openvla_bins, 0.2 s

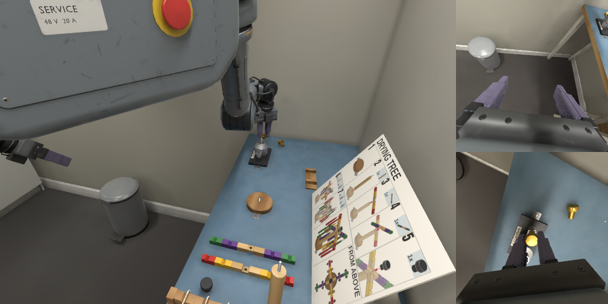R 159 -78 1054, 2 85 52, 96 -17 24, 25. L -553 21 760, 39 37 84, 87 14 -47, 94. Camera 587, -3 -85 -53

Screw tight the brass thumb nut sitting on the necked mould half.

128 128 128 130 201 173 53 128 128 128 128 128 128 255
